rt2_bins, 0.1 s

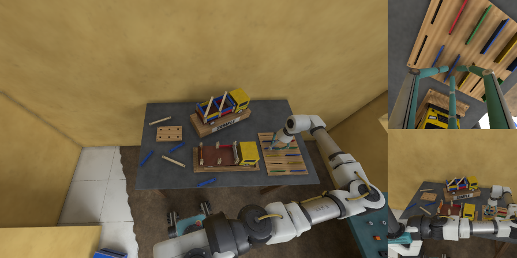R 377 -618 841, 0 0 -100, -97 24 0, 23, tips 0 -18 200, 15 9 199, -15 9 200. Base. Camera 100 -30 1814, 48 -12 -87, -26 -97 -1

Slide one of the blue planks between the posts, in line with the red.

0 127 128 125 128 128 128 233 128 130 128 126 127 128 129 127 128 128 128 128
